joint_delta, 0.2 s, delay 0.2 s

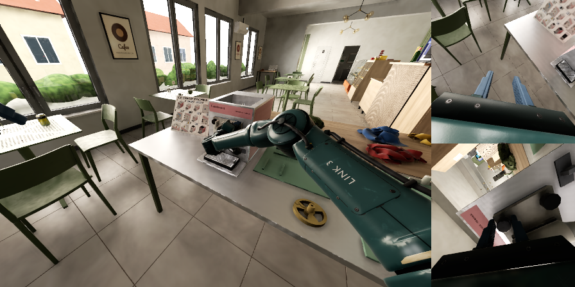R joints 100 5 -139 56 -144 83 -132, 726 -250 246, 69 -72 0, 21 20 -96, 34. L joints 148 67 -119 100 -85 76 30, 510 380 412, 64 0 -77, 0 -100 0, 43. Torso joints 374. Base. Camera 118 -19 526, 85 -18 -50, -20 -98 0

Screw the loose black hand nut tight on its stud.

R507494482502514496437466 L500501500500500500500500 B500500500
